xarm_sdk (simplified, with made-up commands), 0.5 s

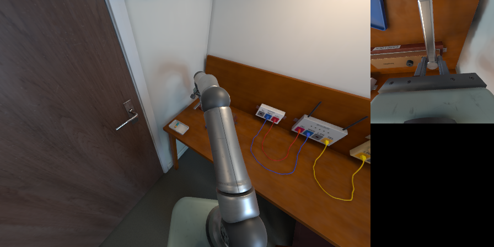R 764 102 876, 28 -17 -95, 53 85 0, 28. Camera 11 158 1459, 66 7 -75, 10 -99 0
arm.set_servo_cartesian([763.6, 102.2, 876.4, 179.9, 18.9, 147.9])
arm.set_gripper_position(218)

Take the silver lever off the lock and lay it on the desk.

arm.set_servo_cartesian([736.8, 154.9, 799.8, 179.9, 25.5, 147.7])
arm.set_gripper_position(140)
